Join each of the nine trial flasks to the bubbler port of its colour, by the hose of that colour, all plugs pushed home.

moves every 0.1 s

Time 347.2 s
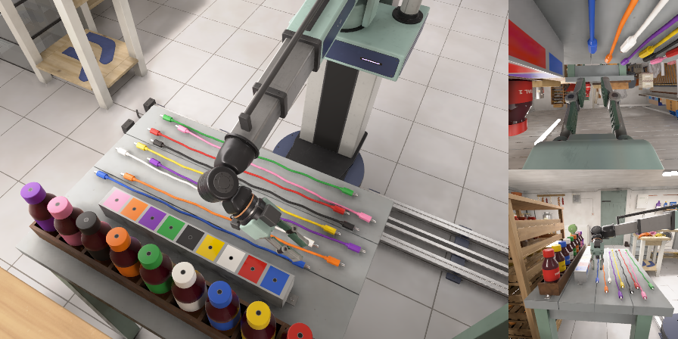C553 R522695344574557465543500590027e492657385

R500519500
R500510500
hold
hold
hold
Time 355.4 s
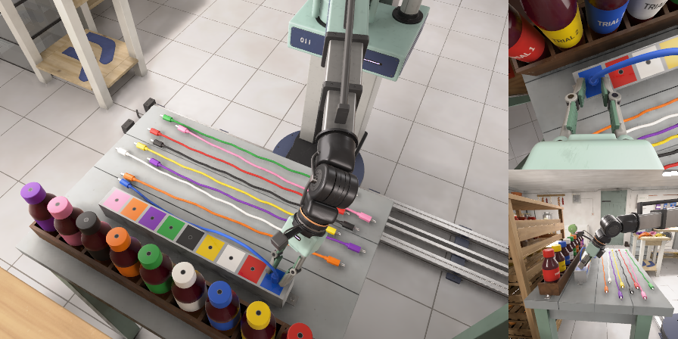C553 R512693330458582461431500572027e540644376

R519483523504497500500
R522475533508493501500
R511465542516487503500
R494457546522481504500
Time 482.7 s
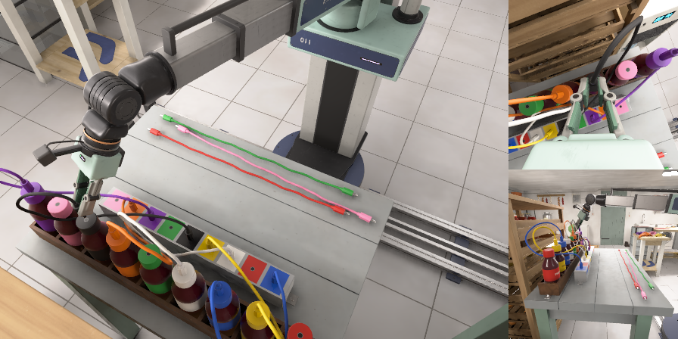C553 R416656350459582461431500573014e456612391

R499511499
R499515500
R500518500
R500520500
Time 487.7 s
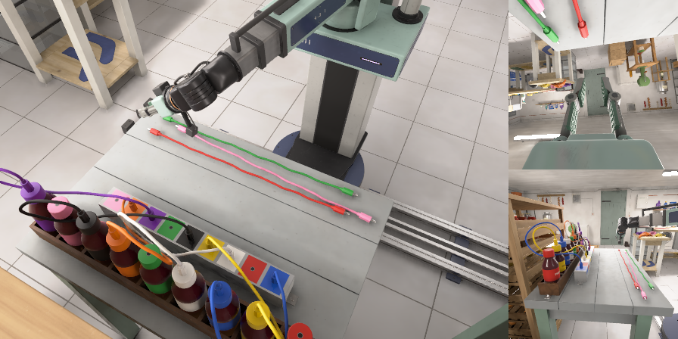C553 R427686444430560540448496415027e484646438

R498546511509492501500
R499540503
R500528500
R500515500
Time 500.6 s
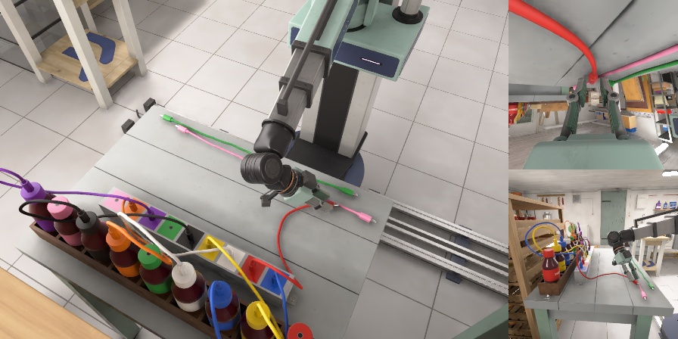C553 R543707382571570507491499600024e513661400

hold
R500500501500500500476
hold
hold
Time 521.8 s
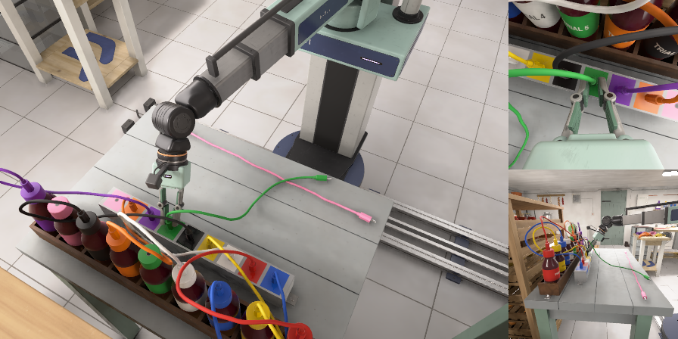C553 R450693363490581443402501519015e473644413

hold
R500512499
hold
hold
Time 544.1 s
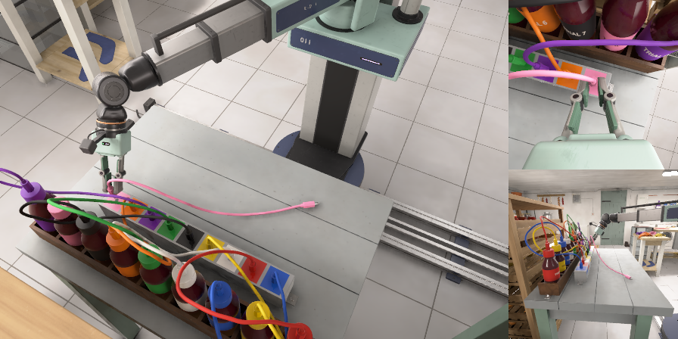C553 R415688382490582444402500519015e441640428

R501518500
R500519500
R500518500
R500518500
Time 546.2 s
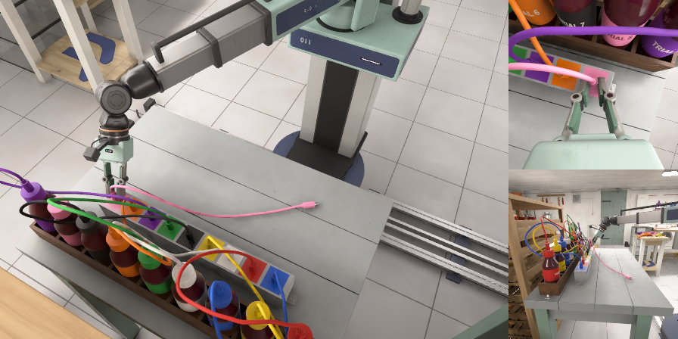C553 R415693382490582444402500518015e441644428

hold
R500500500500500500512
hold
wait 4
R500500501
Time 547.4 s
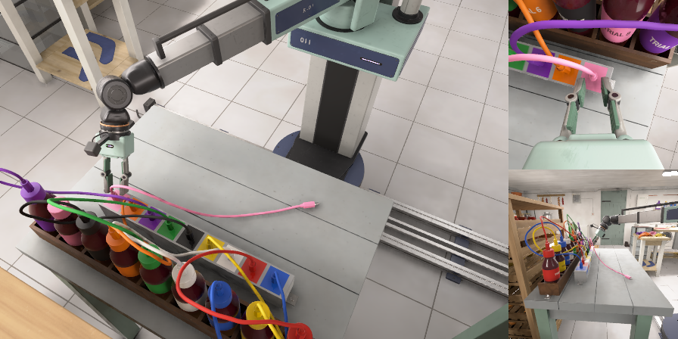C553 R415691385490582444402501519027e442642431

R526466538506506494500
R540457530509509490500
R553453517514514486500
R562453507517517482500
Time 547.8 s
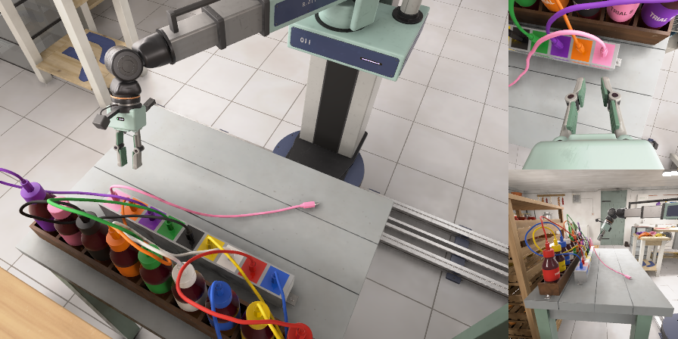C553 R426678396493588452404508528027e451629437

R569461500520520480500
R574472495521521478500
R578488492522522477500
R580501490522522477500
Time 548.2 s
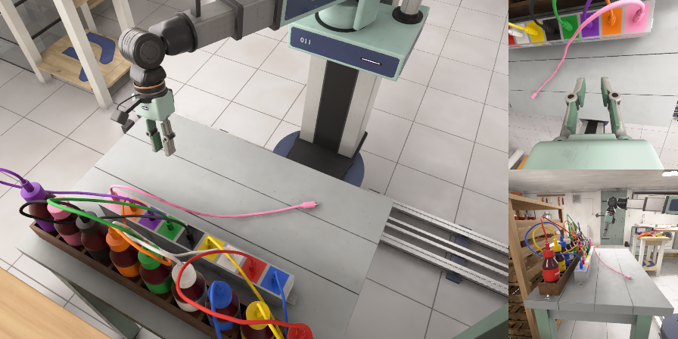C553 R450668396506596473417520552027e465616427

R581511488522522476500
R581516487522522476500
R581518487522522476500
R581518486522522476500
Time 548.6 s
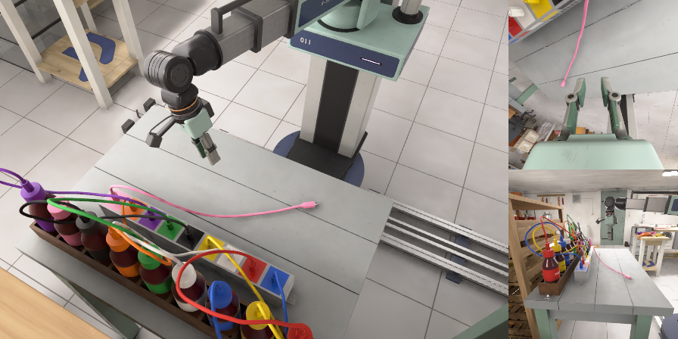C553 R476672392527596493439523576027e477619415

R581518486522522476500
R581518486522522476500
R581518486522522477500
R581518486521521478500
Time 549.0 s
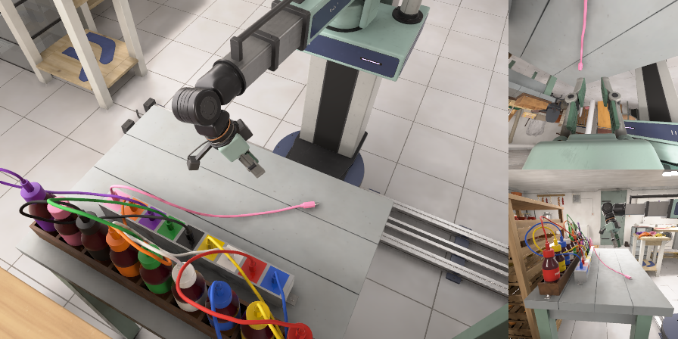C553 R502678387551586505465515593027e488629405

R580519485518518481500
R577521485515515484500
R560532489510510488500
R538544493506507492500
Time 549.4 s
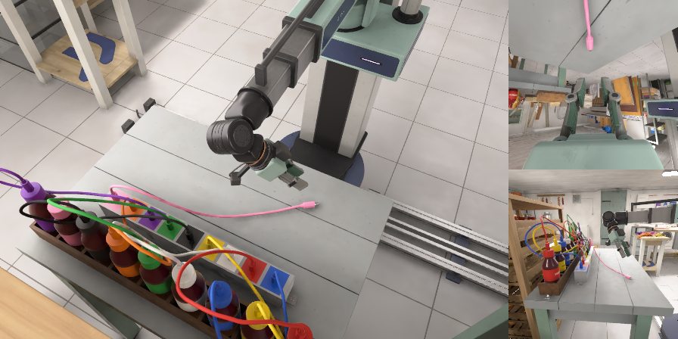C553 R527685383567573509484502599027e501641399

R518546496503504496500
R506540498
R502525499
hold
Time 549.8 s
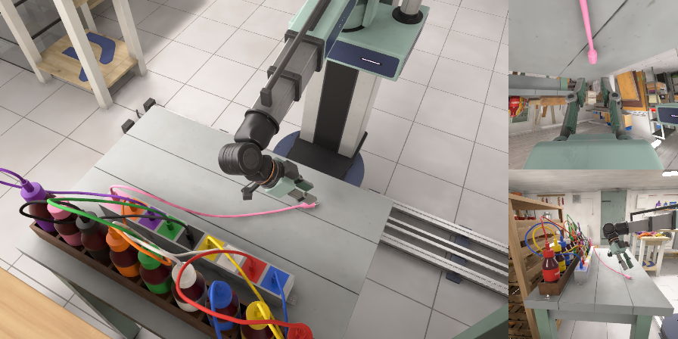C553 R531698382570571509488500599027e503653399

hold
R500501500
hold
hold
R500507500
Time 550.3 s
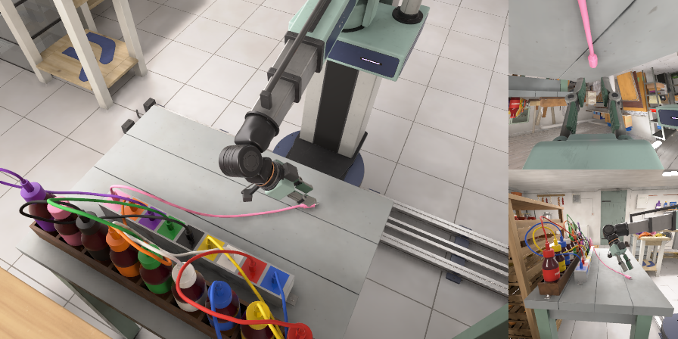C553 R531699382570571509488500599027e503654399

R501514501
R501520501
R501521501
R500520500500499500500
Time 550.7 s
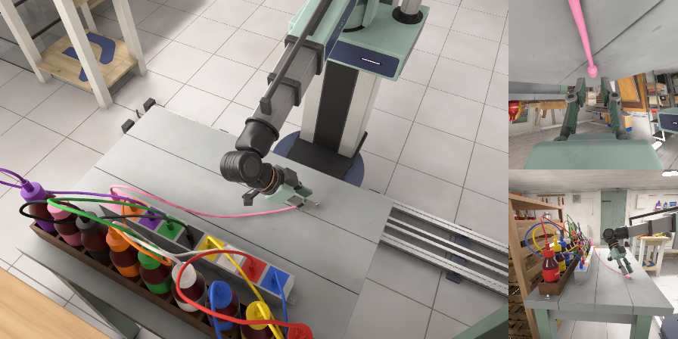C553 R532705382570571509488500599027e503659399

R500519500
R500513500
hold
hold
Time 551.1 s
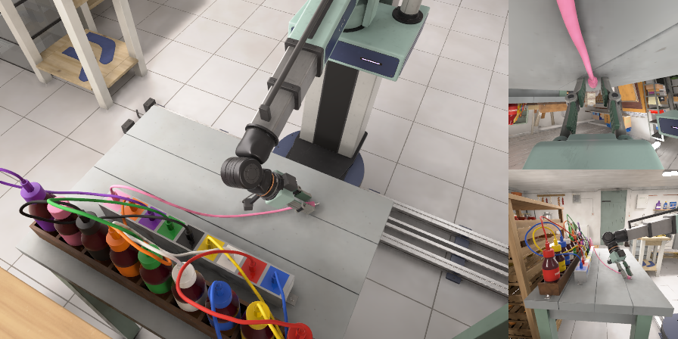C553 R532709382570571510487500599027e503663398

R500501500500500500473
hold
hold
hold
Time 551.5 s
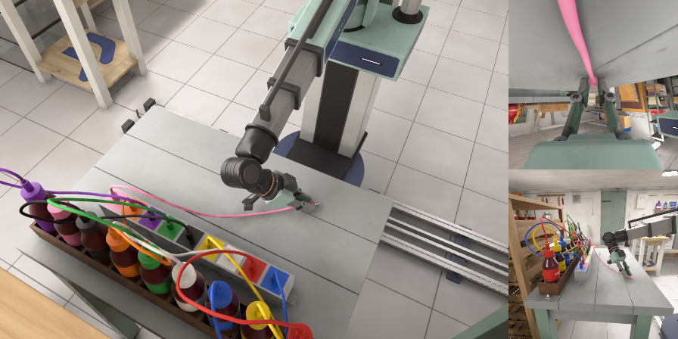C553 R532709382570570510487500599015e503663398

hold
hold
R500492500
R499482500
R495466500498499502500
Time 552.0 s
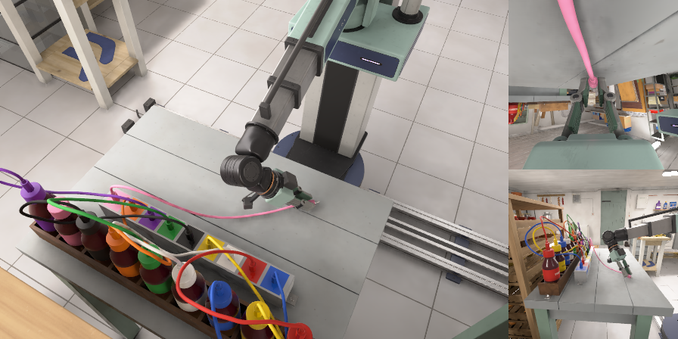C553 R531706382570571510487500599015e503661398

R488454500497498505500
R474449501495497509500
R459451500493495513500
R446458500491493517500
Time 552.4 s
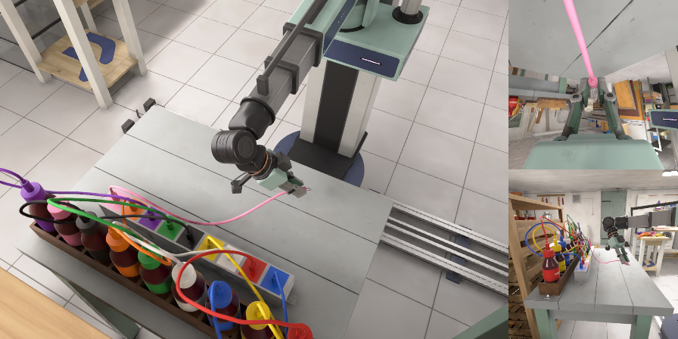C553 R522690382562578508483504598015e501645399

R438464500490492520500
R434468500489491522500
R432469500488491523500
R432470500488491523500
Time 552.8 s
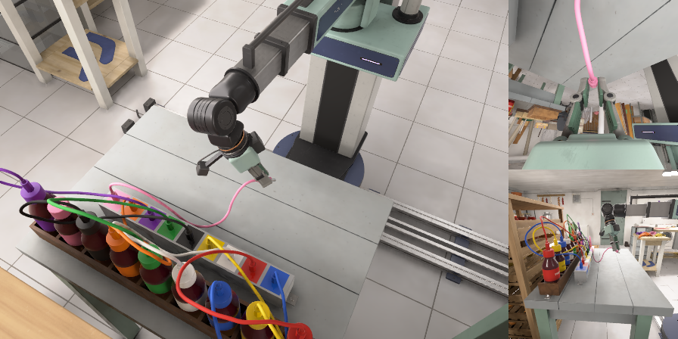C553 R501679382541591502471511595015e493629402

R432469499488491523500
R432469499488491523500
R431469499488491524500
R432469499488491524500
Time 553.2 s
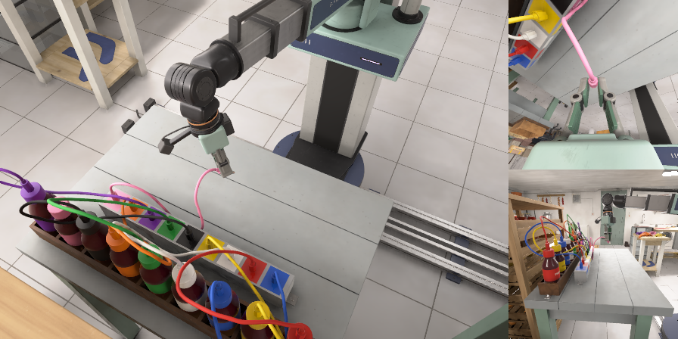C553 R479669382516598492459515590015e485617406

R432469499488491524500
R432469499488491524500
R431469499488491524500
R431470497487491524500
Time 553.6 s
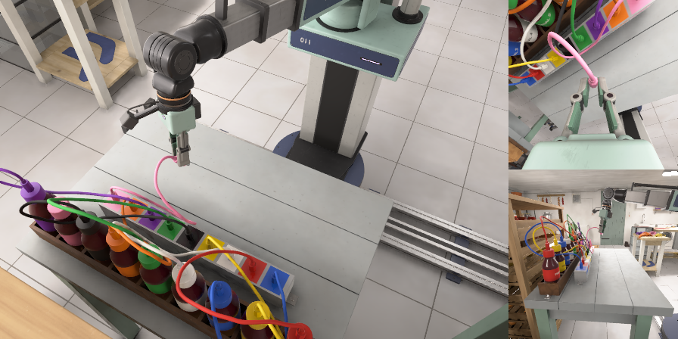C553 R457658382492597479446514583015e478608412

R431472494487491524500
R430477489487491524500
R430481483488491523500
R430487477488491523500
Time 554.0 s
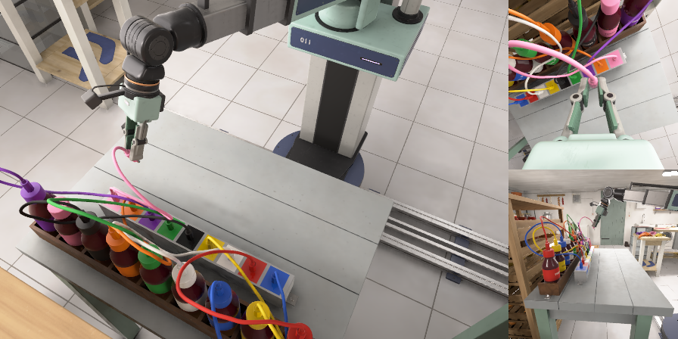C553 R434651378471588464434509575015e469605417

R431492472488492522500
R432497469489493520500
R435502467491494517500
R442510466493495513500
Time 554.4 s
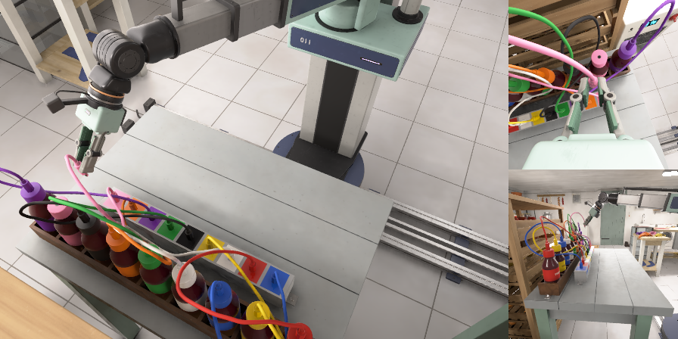C553 R412650369456575451427502569015e457609414

R451517467495497509500
R465521472
R477519479
R488513488
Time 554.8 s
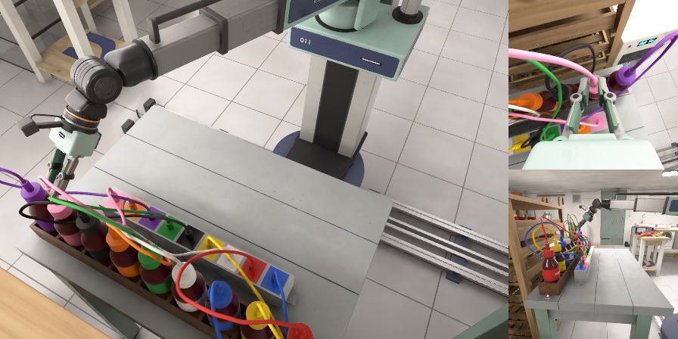C553 R400656360453571448426500567015e446616407

hold
hold
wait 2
R500503500
R500506500
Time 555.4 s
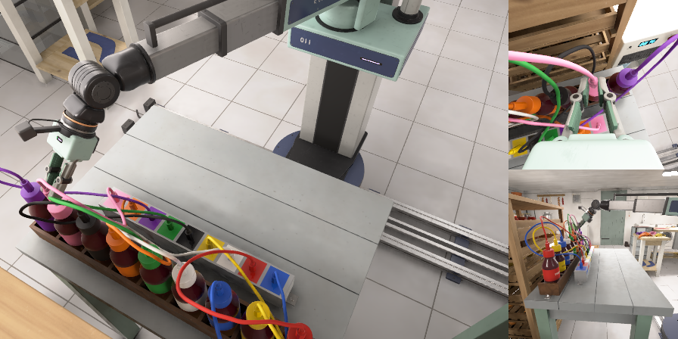C553 R399657359453571448426500567015e444618406

R500511500
R500514500
R500516501
R500517501
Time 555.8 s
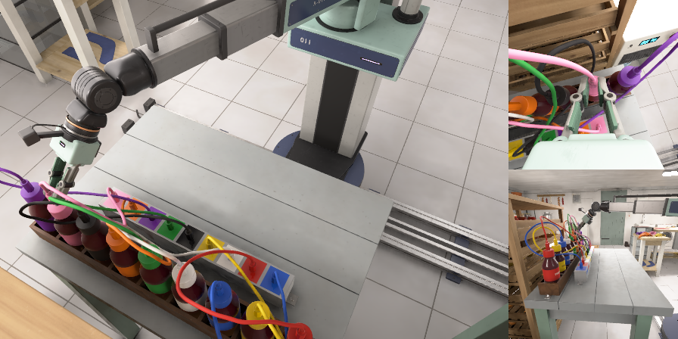C553 R399660359453571448426500567015e444621406

R500520500
R500518500
hold
R500512499
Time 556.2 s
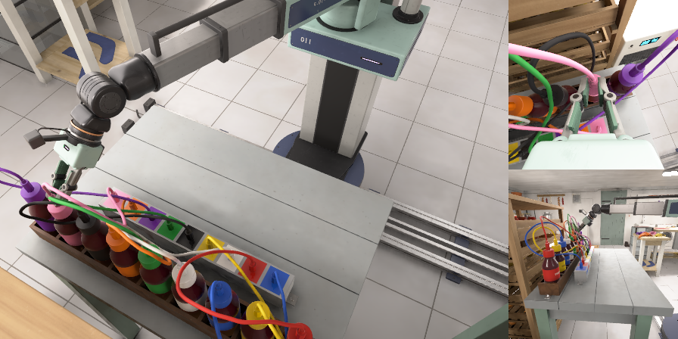C553 R399663359451569447426500567015e445624406

hold
R500513499
R500514499
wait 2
R500510499
R500506499
R499503499
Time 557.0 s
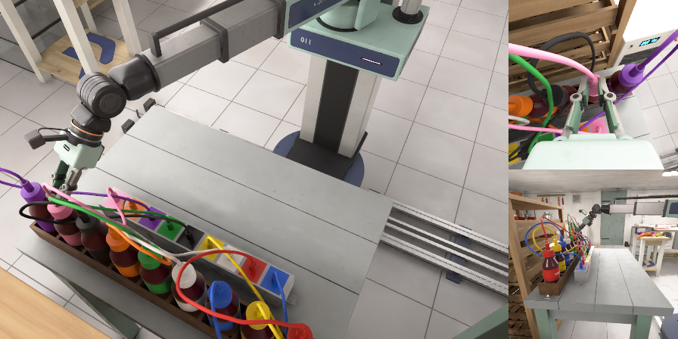C553 R399663359451569447426500567015e445624406

R499500499
R500499499
hold
hold
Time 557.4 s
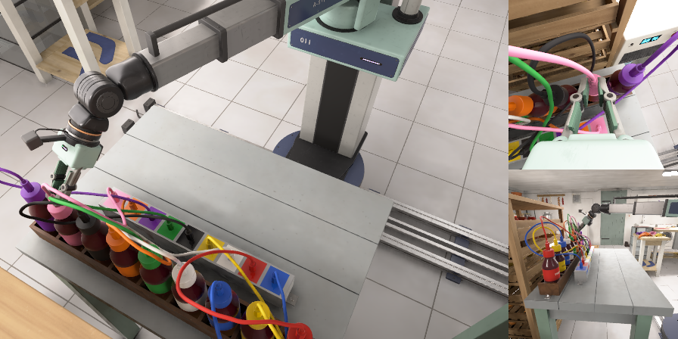C553 R399663359453571448426500567015e444623406

hold
hold
R500500500500500500512
hold
hold
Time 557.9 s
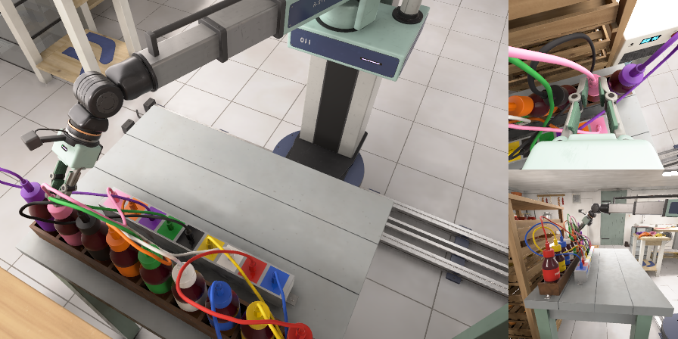C553 R399662359453571448426500567025e444623405

hold
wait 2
R503498503
R507495509
R515489517
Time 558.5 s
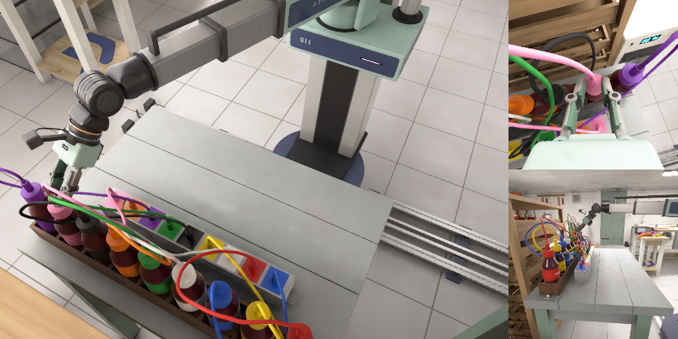C553 R400662360453571448426500567027e445622406

R523484526
R530482533
R533482537
R535484539500500500540
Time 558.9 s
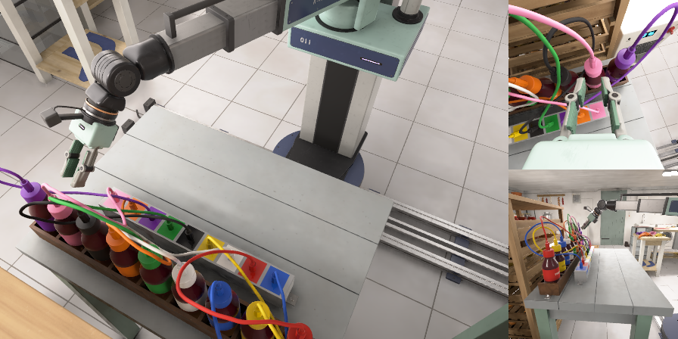C553 R408657369453571448426500567027e454618416

R535486540500500500540
R535487540500500500540
R535489540500500500540
R532491536500500500540
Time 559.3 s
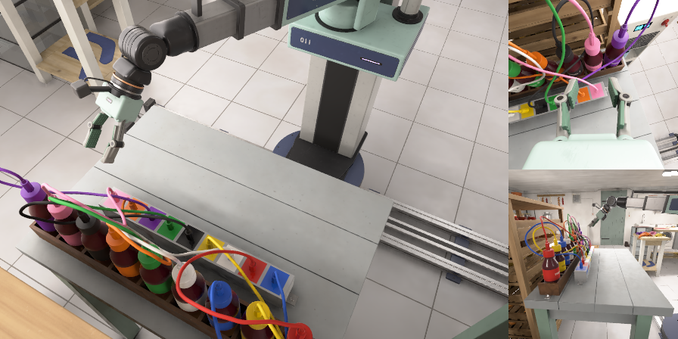C553 R420652382453571448426500567064e466614428

R527492530500500500532
R518495520
hold
hold
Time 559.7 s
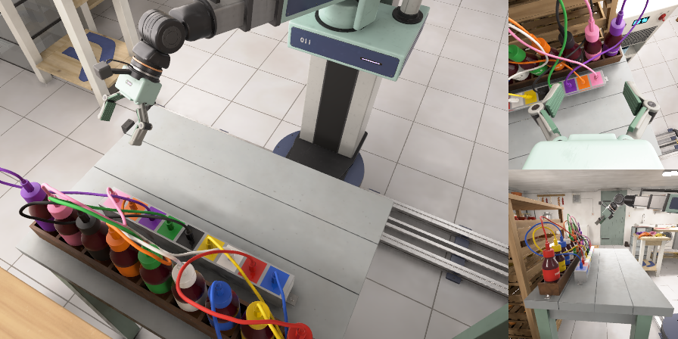C553 R427650391453571448426500567096e473613436

hold
R500500500
hold
hold
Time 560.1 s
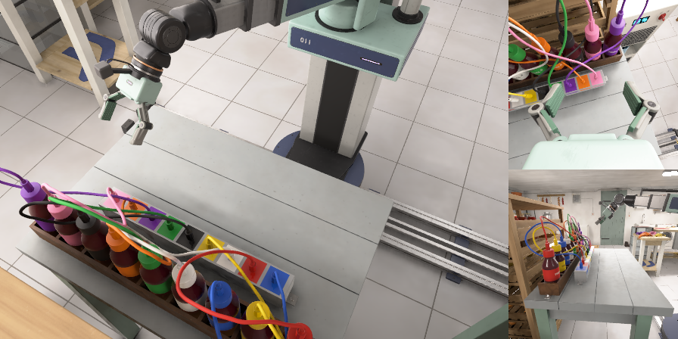C553 R427650391453571448426500567096e473613436

hold
hold
hold
hold
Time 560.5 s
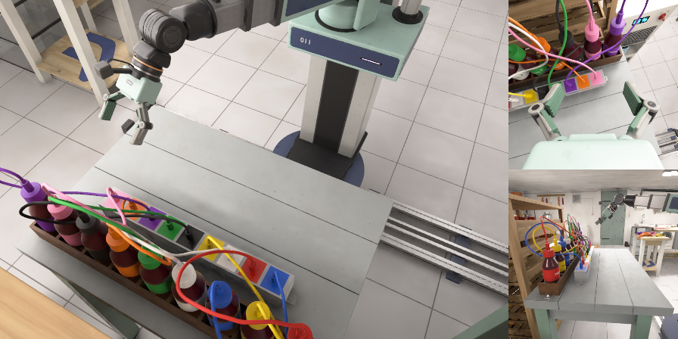C553 R427650391453571448426500567096e473613436

done
